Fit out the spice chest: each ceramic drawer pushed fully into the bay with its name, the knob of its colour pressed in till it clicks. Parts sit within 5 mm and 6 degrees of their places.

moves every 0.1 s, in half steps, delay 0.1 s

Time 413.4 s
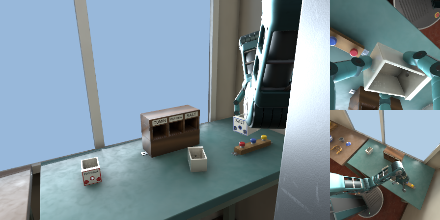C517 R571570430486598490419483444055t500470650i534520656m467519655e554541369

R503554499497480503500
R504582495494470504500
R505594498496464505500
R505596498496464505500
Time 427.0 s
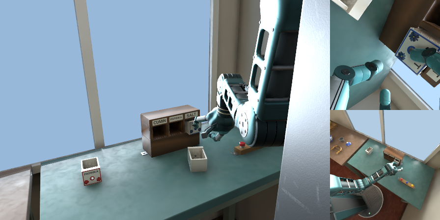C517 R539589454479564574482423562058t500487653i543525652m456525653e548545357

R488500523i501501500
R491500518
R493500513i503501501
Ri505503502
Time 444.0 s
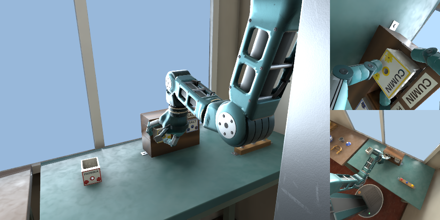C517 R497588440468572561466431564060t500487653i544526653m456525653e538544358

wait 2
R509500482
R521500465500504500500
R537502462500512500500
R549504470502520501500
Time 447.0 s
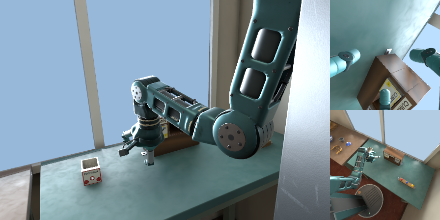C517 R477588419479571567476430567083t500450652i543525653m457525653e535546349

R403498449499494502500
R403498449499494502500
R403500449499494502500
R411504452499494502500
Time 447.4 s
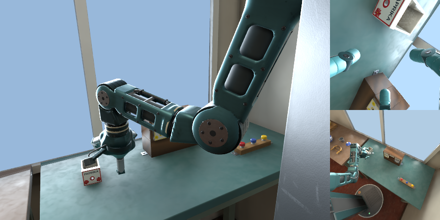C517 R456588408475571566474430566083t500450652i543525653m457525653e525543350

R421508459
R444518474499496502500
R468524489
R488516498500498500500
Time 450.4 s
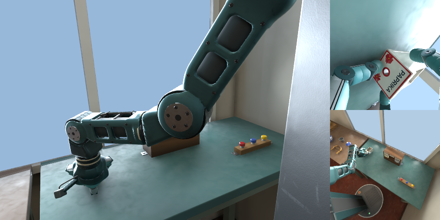C517 R439606403474571566474429566058t500488653i543525653m457525653e509536353

Ri487492500m513492500
Rt500504499i487493500m513493500
Rt500504498i487492499m513493499
Rt500505497i486492498m514492498
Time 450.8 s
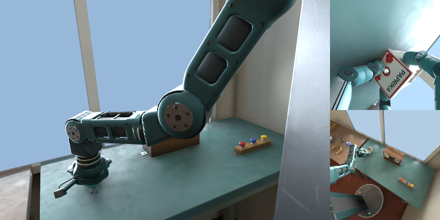C517 R439605403474571566474429566042t500491653i534520654m466520654e509536353

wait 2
Rt500500499
Rt500498501
hold
Rt500498502
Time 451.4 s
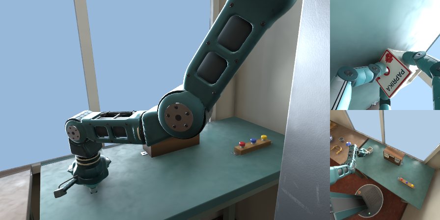C517 R439605403474571566474429566040t500492652i533519655m466519655e509536353

Rt500498502
R500500500t500498502
R502484501
R506466500499498502500
R526458505499496502500t500501499
R554462509499494502500
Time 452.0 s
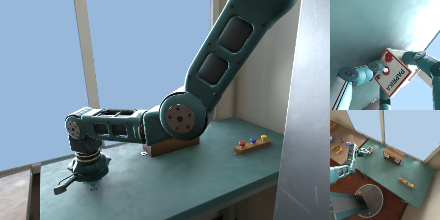C517 R439602403473571565474429566041t500490654i533519655m466519655e511537353

R580470513499494502500
R598478516500494500500
R607484516
R609486517500498500500
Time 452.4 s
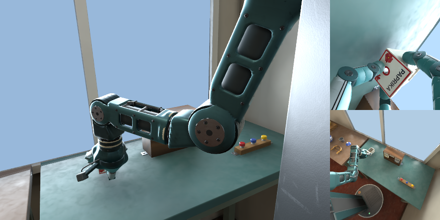C517 R455596406470572563471430566041t500491653i533519655m466519655e525543350

R607486516500498500500
R606486518501498498500
R607488521
R606488525
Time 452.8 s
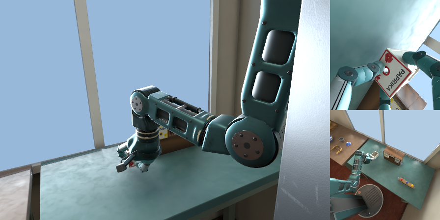C517 R478593409469572562469431565041t500491653i533519655m466519655e541547343

R604488530503500497500
R601486538
R599486545
R595486548
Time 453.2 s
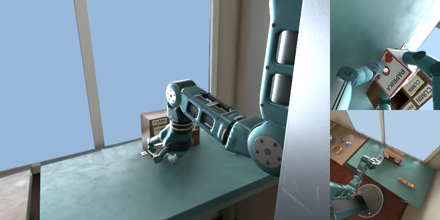C517 R500590416469572562468431565041t500491653i533519655m466519655e549548337

R585488553503502499500
R572488555503500499500
R544492549503498499500
R516494539502496501500
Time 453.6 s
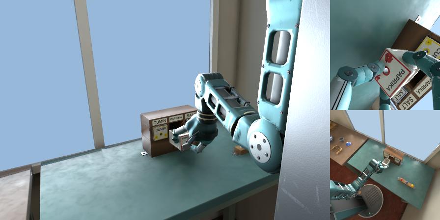C517 R518588426469572562468430564041t500491653i533519655m466519655e548548339

R503498522
hold
hold
hold
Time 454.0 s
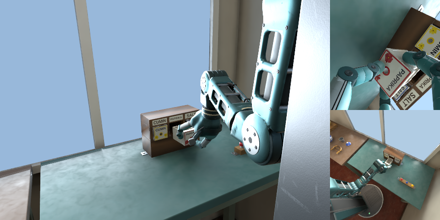C517 R521587432467571562467430563041t500491653i533519655m466519655e547547344

R495498509508500503500
R489498519511500506500
R485500524509500505500
R486500527
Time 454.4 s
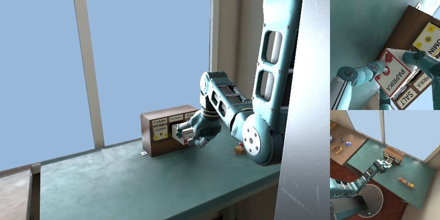C517 R519587434466568565468427560041t500491653i533519655m466519655e547547344

R486500529
R484498528
R482500532
R482500534
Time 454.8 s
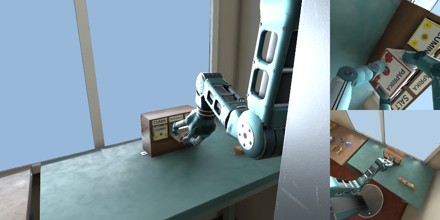C517 R516587440466567566469426559041t500491653i533519655m466519655e546547349

R484500533
R486500527
R490500516
R496498505
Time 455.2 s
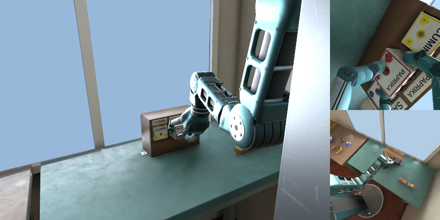C517 R513587446466567566469426559041t500491653i533519655m466519655e544545356

hold
hold
hold
Rt500495500i509505500m491505500
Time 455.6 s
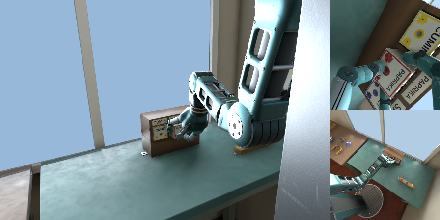C517 R512587447466567566469426559041t500491653i533519655m466519655e543545356

Rt500492500i515509500m485509500
Rt500489500i516509500m484509500
Rt500497500i511507499m489506499
Rt500503500i504502498m496502498
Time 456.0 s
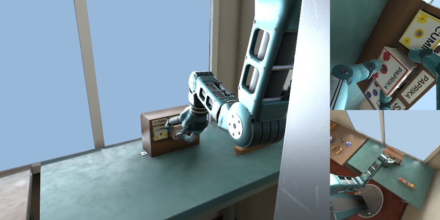C517 R512587447466567566469426559061t500483653i543525655m457525655e543545356

Ri499499497m501500497
Rt500504500i495497498m505497498
Ri495497499m504498500
Ri497499500
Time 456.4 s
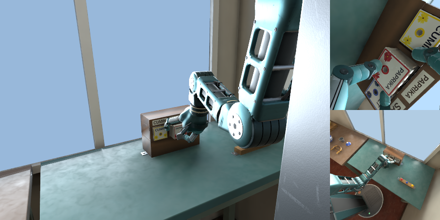C517 R512587447465567566469425559062t500486653i545526653m455526653e544545356

Rt500501499m501500500
Ri501500500
hold
R501502498
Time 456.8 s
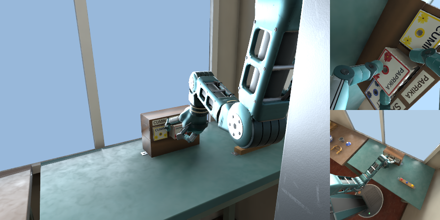C517 R512587447465567566469425559057t500488652i543525653m457525653e543545356

R510500482
R522500467500504500500
R538504465502512501500
R549506475504522501500
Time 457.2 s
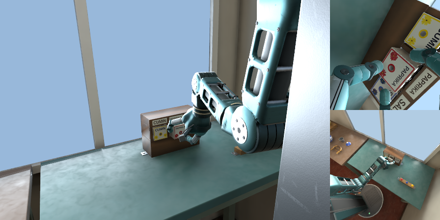C517 R515587443467567567470425560058t500488652i543525653m457525653e545546353

R549508494504524501500
R536508513504522501500
R513506528502516501500
R492502535502510501500
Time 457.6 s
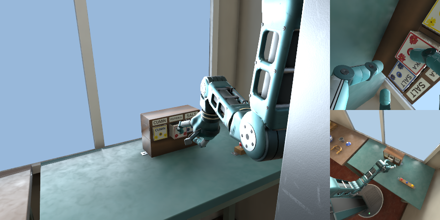C517 R525589442477565573481424562058t500488652i543525653m457525653e547547347

R482500534
R483498530
R487498525i501501500
R491500520i502501500
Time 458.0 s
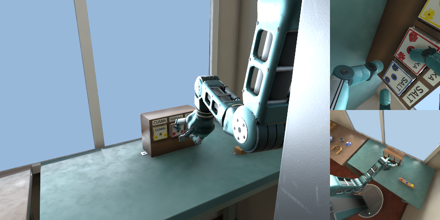C517 R521589449479564574483423562057t500488652i543525653m457525653e545546353

R494500511
Ri505503501
Ri507504501
Ri510506501
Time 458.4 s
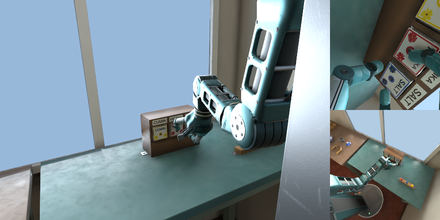C517 R521589450479564574482423562056t500488652i541524652m457525653e544546355

R500500506t500488501i498499501m502499500
R506498496498500499500t500483501i492495501m507496500
R514498484495496496500t500485500i490494500m510494500
R533502480488484487500i489494500m510494500
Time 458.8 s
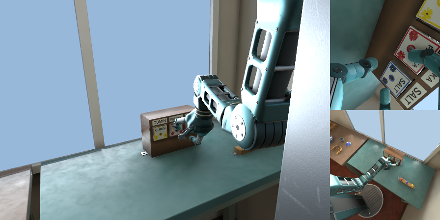C517 R521589450479565573481424562060t500475653i538522653m460523653e545546355

R553500487482472479500i489494500m511494500
R576498501478464473500t500502499i497498499m503498499
R595498512474462472500t500511496i487493495m513493495
R605498520472462471500t500499500i497498500m503498500
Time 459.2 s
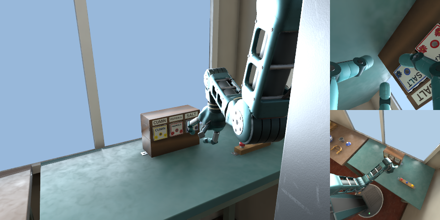C517 R534589447476577558457437565047t500472652i528516652m470517652e546545359

R607498523472464471500t500503499i493496498m507496498
R605498522474466472500t500493502i502501502m499501502
R605498522474466472500
R605498522471464473500
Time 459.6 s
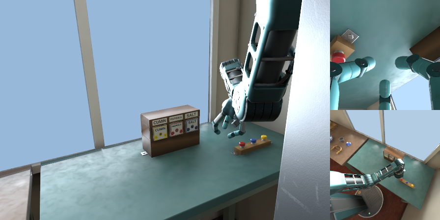C517 R557589451480591536430461560037t500473651i523513651m476514651e551539374

R603500520471462473500i502501501
R597506519471460473500
R583514517473458474500
R554518510478464477500
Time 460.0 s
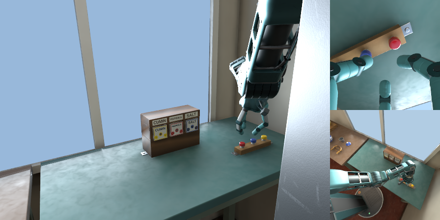C517 R578590455491599511410487542042t500471652i525515652m475515652e557530389

R524520504484474484500
R506514502491486490500
hold
hold
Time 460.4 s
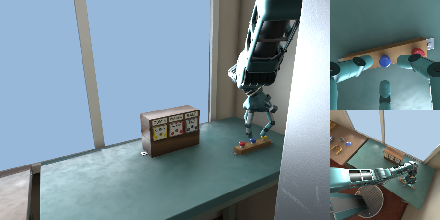C517 R584593455500600499404500527042t500471652i525515652m475515652e558523396

hold
R499512502t500502500i498499500m502499500
R499522502t500504500i496498500m503498500
R499526502
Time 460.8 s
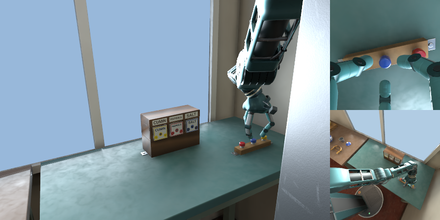C517 R584595456500600500404500527041t500471652i525514652m475514652e557523397

R499526502t500504500i496498500m503498500
R499524502t500504500i496498500m503498500
R499520502t500504500i496498500m503498500
Rt500504500i496498500m503498500
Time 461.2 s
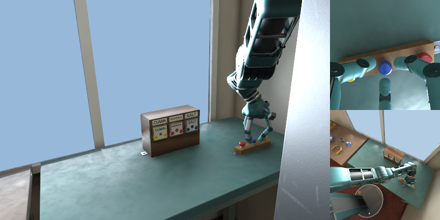C517 R584600456500600500404500527031t500477652i520512652m479512652e558520399

R500504500t500504500i496497500m503498500
Rt500504500i496497500m503498500
Rt500504500i496497500m504498500
Rt500504500i495497500
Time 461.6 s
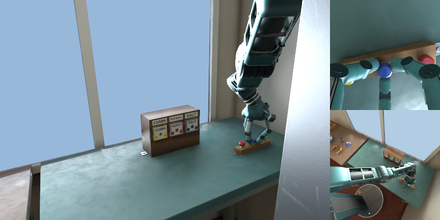C517 R584601456500600500404500527022t500481652i516509653m482510652e558519400

Rt500499500i500500499m504498500
Rt500499500i500500499m504498500
Rt500501500i498499499m499500500
Rt500512496i485491493m511493494
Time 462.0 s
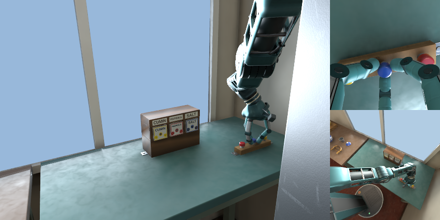C517 R584601456500600500404500528019t500481653i516509653m485508653e558519400

Rt500520490i475486485m521488486
Rt500522488i472484481m526485482
hold
R500492500m524486483
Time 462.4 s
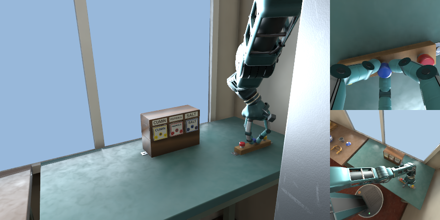C517 R584601456500600500404500528015t500484652i513508652m487508651e558519400

R500478500
R498470499504502506500
R498470499512508515500
R490472499520512526500
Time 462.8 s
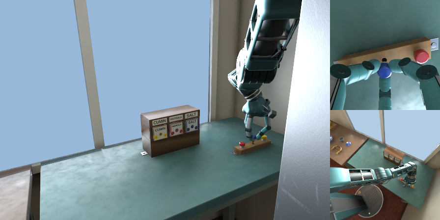C517 R583597456497600502404497529014t500484652i513507652m487508651e558522398

R471468498531516538500
R448468497537518547500t500522487i472484480m525485482
R430474494542518549500t500525485i469483476m528483479
R417484490544518549500t500528482i466481472m531482475
